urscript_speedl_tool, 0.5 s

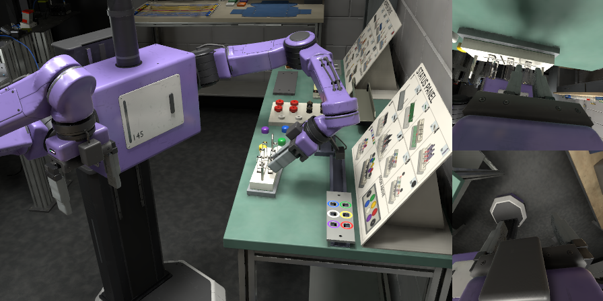R -267 470 699, 0 100 0, -67 0 -74, 94. L 100 604 1003, -68 71 17, -24 0 -97, 25. Camera 672, -2 49 87, 100 4 0

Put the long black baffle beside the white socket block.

speedl(in_tool([0.000, 0.000, 0.000, 0.00, 0.00, 0.00]), a=5) # right
rq_move(0) # right
speedl(in_tool([-0.023, 0.000, -0.024, 0.00, 0.00, 0.00]), a=5) # left
rq_move(203) # left
